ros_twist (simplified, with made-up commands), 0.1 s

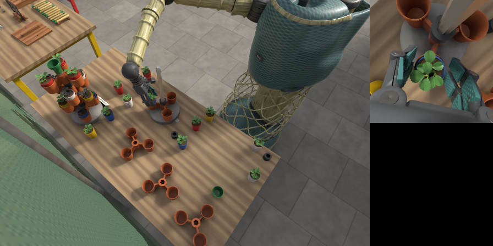R 787 -152 114, -27 20 -94, 59 80 0, 63. Base. Camera 958 610 1129, -23 -45 -86, -89 46 0

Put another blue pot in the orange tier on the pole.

twist: {linear: {x: 0.000, y: 0.004, z: 0.062}, angular: {x: 0.00, y: 0.00, z: 0.00}}
gripper: {position: 0.063}
cmd_vel: {linear: {x: 0.000, y: 0.000}, angular: {z: 0.00}}
